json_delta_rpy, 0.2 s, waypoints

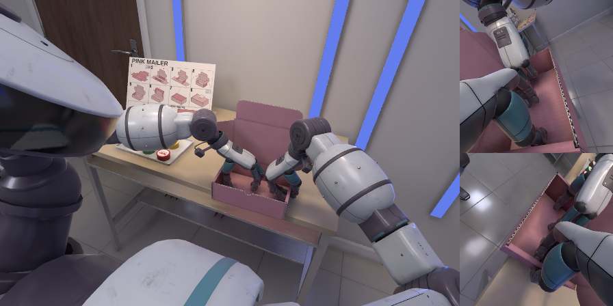R 714 -198 833, 16 -38 -91, 1 92 -38, 7, tips 21 44 151, 30 71 152, 6 72 152. L 698 -40 826, 2 -7 -100, -30 95 -7, 59, tips 21 -19 153, 30 -98 155, 6 -98 155. Base. Camera 43 -249 1445, 76 30 -58, 39 -92 4

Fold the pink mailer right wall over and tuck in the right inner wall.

{"right": {"position": {"x": 1.4, "y": -1.0, "z": -9.8}, "rotation": {"roll": 3.8, "pitch": 0.4, "yaw": 0.5}, "grip": 0.00, "thumb": {"thumb_x": 2.2, "thumb_y": 17.9, "thumb_z": -4.9}, "index": {"index_x": -0.2, "index_y": -7.1, "index_z": -2.6}, "middle": {"middle_x": 0.2, "middle_y": -4.1, "middle_z": -1.5}}, "left": {"position": {"x": 0.7, "y": -1.9, "z": -16.5}, "rotation": {"roll": -2.0, "pitch": -0.3, "yaw": 0.0}, "grip": 0.46, "thumb": {"thumb_x": 1.8, "thumb_y": -4.2, "thumb_z": 0.8}, "index": {"index_x": 0.2, "index_y": -0.6, "index_z": 0.1}, "middle": {"middle_x": 0.4, "middle_y": 0.5, "middle_z": 0.0}}, "base": {"forward": 0.0, "left": -0.1, "turn_left": 0.0}}
